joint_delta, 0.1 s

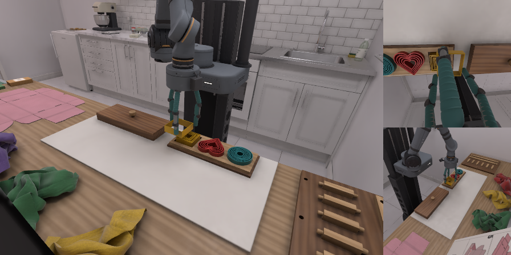R joints 36 -85 22 131 -8 32 -3, 369 113 87, -1 -1 -100, 68 -73 0, 86. Torso joints 745. Camera 901 440 437, -76 -41 -50, -49 87 4

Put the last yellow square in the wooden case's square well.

R482475527496533470511496
